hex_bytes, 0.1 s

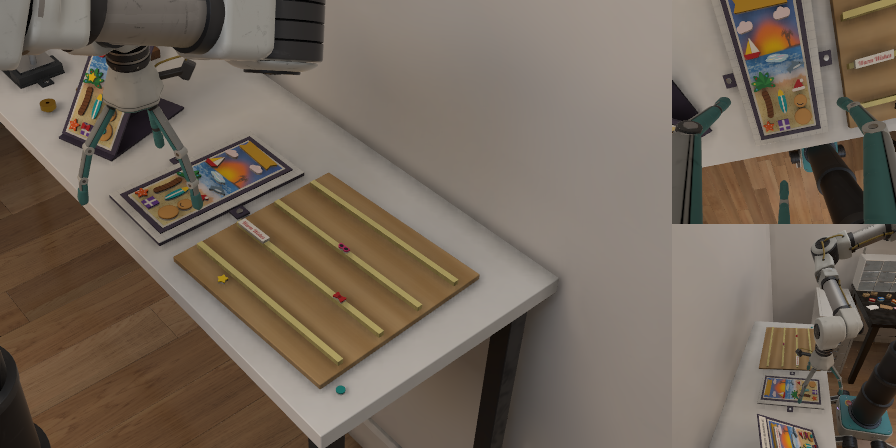R -282 868 1123, -1 100 0, -5 0 -100, 175, tips 0 -96 199, 83 48 200, -83 48 200. Base. Camera 925, 0 65 76, 100 0 0

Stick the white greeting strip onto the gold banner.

81C80B7F38028188390A980084B7FF7C27DA7FF83E7DB7FF800800800
